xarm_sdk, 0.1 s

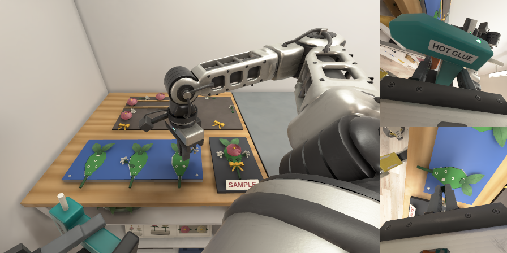R 317 -258 935, 0 0 -100, 97 -23 0, 9. L 268 -16 977, 0 -99 -17, 0 -17 99, 52. Base. Head -46 40. Camera 99 -61 1283, 54 -55 -64, -71 -70 0
right.set_servo_cartesian([316.6, -257.5, 934.9, 179.9, 0.0, 76.5])
right.set_gripper_position(73)
left.set_servo_cartesian([268.0, -16.1, 976.8, 99.9, -0.1, 0.0])
left.set_gripper_position(398)
base.move(0.0, 0.0, 0.0)
head.move(-45.6, 40.1)

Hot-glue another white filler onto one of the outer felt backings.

right.set_servo_cartesian([317.3, -256.8, 917.9, 179.9, 0.0, 77.0])
right.set_gripper_position(64)
left.set_servo_cartesian([268.0, -16.2, 977.3, 99.9, -0.1, 0.0])
left.set_gripper_position(389)
